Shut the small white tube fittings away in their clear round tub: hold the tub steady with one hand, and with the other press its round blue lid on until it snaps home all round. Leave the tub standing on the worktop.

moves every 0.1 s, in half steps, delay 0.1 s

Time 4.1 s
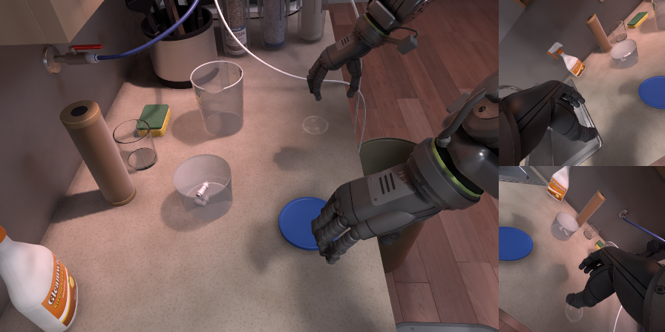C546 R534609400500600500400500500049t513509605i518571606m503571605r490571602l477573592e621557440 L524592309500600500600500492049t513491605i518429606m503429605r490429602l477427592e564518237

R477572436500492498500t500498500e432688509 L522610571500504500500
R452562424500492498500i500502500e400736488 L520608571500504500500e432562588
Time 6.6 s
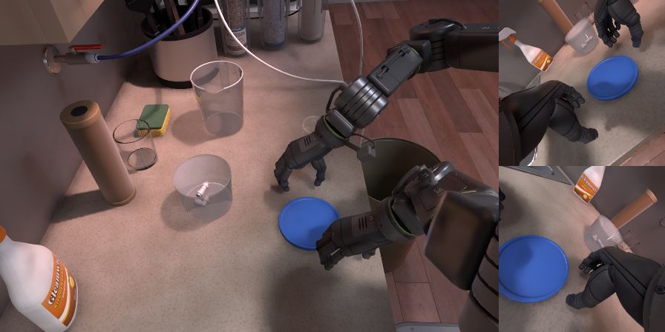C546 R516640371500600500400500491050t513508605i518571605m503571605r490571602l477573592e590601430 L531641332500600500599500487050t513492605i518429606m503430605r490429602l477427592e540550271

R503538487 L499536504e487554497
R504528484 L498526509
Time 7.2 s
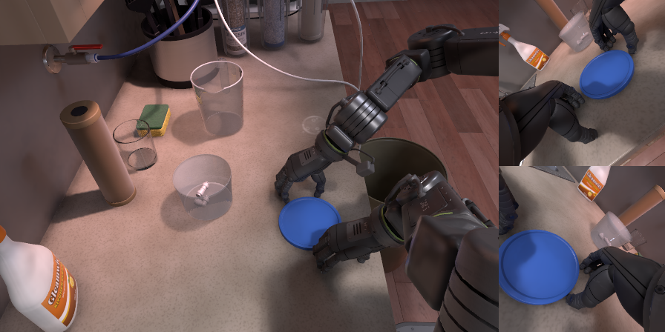C546 R516647369500600500401500490050t512508605i517571605m503570605r490571602l477573592e590604428 L531647334499600500599500488050t512492604i517429606m503430605r490429602l477427592e538559272

Li500501500
Ri501499500 Lt502499500i501500500
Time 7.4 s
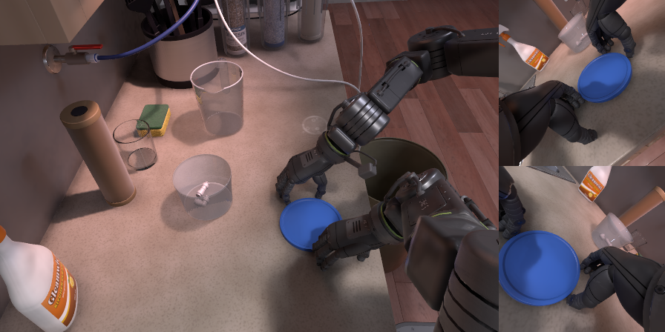C546 R517647368500600500401500490050t511508604i517571605m503571605r490571602l477573592e590605427 L531647335499600500599501488050t511493604i517429606m503430605r490429602l477427592e538560272

Rt502500500 Lt503498500
Rt503500500
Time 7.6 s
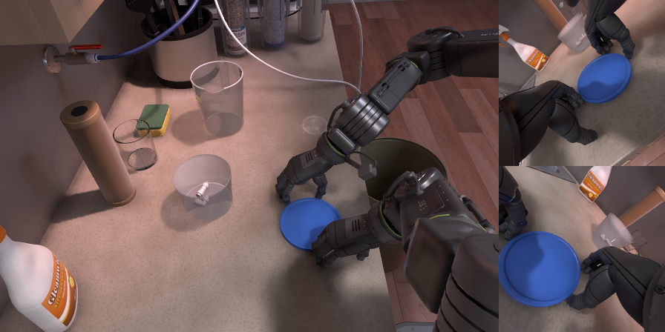C546 R517647368500600500400500490050t511508604i517571605m503570605r490571602l477573592e589605427 L530647336499600500599501488051t511493604i516430605m503430605r490429602l477427592e538561272

Li502499500
R503504495i502499500m501501501 L500504500t503498501i503499500
R503492495t504501500 L500492500
R499478496m501502501 L498478500t504498501i503498500m500499501
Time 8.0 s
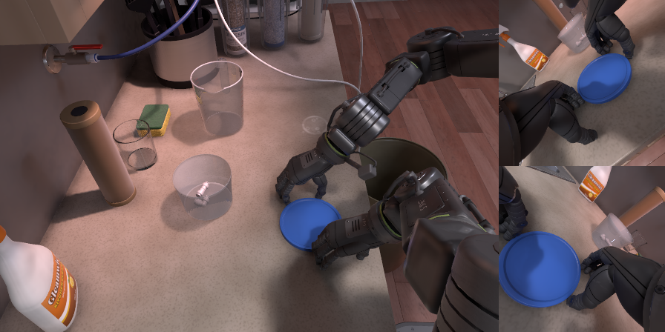C546 R517647368500600500400500490050t511507604i517571605m503570605r490571602l477573592e589605427 L530647336499600500599501488050t511493604i517431605m503430605r490429602l477427592e538561272

R491460498 L489460505
R480442503 L479442507500502500500t500500499
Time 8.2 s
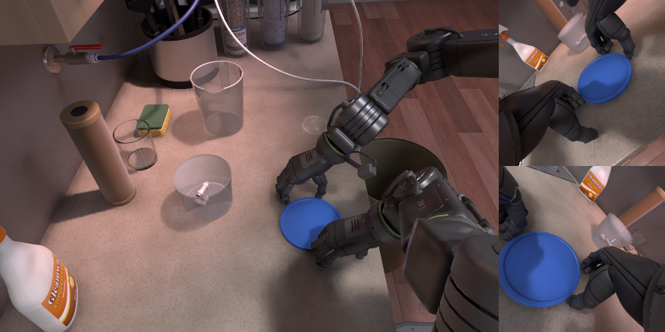C546 R516646368500600500400500490050t512508604i517571605m504571606r490571602l477573592e589605427 L530646336500600500599500488049t514492605i517432605m503429605r490429602l477427592e538560271

R465424507i502498500m499499499e467466500 L462426514t498501499i503496500e509454485
R450412513t504500500e455444501 L447412518i503495500m500501499e511448485
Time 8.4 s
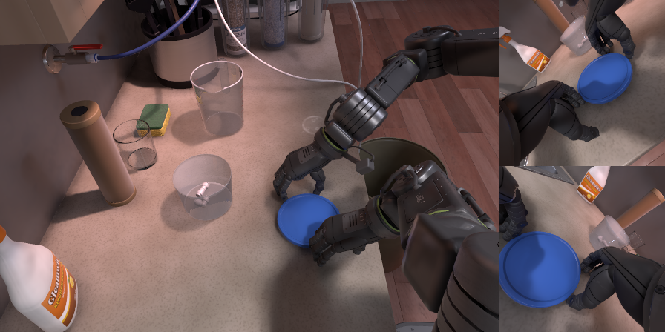C546 R515643368500600500400500490051t512508604i517571605m504572606r490571602l477573592e588604427 L529643336500600500599500488048t515491605i517432605m503429606r490429602l477427592e538558270

R438404516e447424503 L435402521e513446486
R430400518500502500500t505501501e447412501 L428398525i503494500e514452488
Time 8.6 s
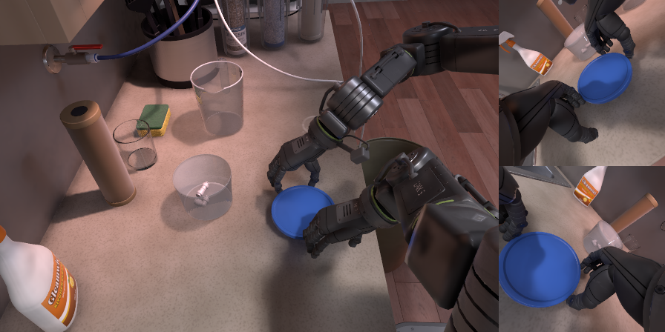C546 R512637369500600500400500490050t512508604i518571605m503571605r490571602l477573592e585601428 L525637337500600499599500488049t513492604i518432605m503429606r490429602l477427592e539554269

R422406520i501497500e447420493 L420406527502504500500e511464495
R415418524e446440481 L412420529i503494500
